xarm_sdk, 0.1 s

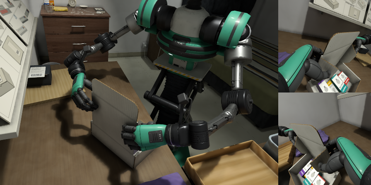R 546 -115 945, -18 81 -56, 96 26 6, 35, tips 14 21 125, 21 73 126, 4 68 125, -13 68 122, -28 69 109. L 571 63 945, -37 -74 -55, -87 48 -6, 33, tips 13 -20 125, 21 -70 126, 4 -66 126, -12 -68 122, -28 -69 109. Base. Camera 976 294 1402, -73 -40 -56, -54 83 11
right.set_servo_cartesian([545.9, -114.7, 944.7, 174.2, -55.9, 109.9])
right.set_gripper_position(306)
right.move_thumb(13.6, 20.7, 124.6)
right.move_index(20.9, 72.5, 126.0)
right.move_middle(3.9, 68.0, 125.4)
right.move_ring(-12.6, 68.2, 121.7)
right.move_little(-27.7, 69.1, 109.2)
left.set_servo_cartesian([570.6, 62.5, 945.0, -173.6, -56.1, -124.4])
left.set_gripper_position(291)
left.move_thumb(13.3, -20.3, 124.6)
left.move_index(20.9, -70.0, 126.1)
left.move_middle(3.8, -66.5, 125.7)
left.move_ring(-12.4, -67.9, 121.6)
left.move_little(-27.5, -68.7, 109.1)
base.move(0.0, 0.0, 0.0)

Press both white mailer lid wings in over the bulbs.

right.set_servo_cartesian([547.2, -107.4, 945.3, 175.4, -56.0, 104.9])
right.set_gripper_position(267)
right.move_thumb(15.6, 24.7, 123.6)
right.move_index(20.9, 67.5, 125.0)
right.move_middle(3.9, 70.3, 124.3)
right.move_ring(-12.6, 66.6, 121.7)
right.move_little(-27.6, 68.7, 109.2)
left.set_servo_cartesian([570.5, 55.5, 945.6, -175.5, -56.5, -118.8])
left.set_gripper_position(263)
left.move_thumb(15.3, -25.3, 123.5)
left.move_index(21.0, -69.6, 124.9)
left.move_middle(3.8, -69.5, 124.7)
left.move_ring(-12.4, -67.4, 121.5)
left.move_little(-27.5, -69.0, 109.1)
